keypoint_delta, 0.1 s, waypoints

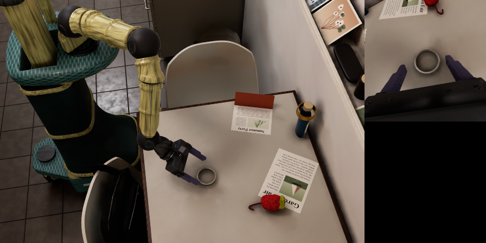R -17 1311 679, 72 67 -18, -24 0 -97, 88. Camera 1355, -5 83 56, 100 6 0

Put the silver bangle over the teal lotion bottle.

R517520490500499502500502502
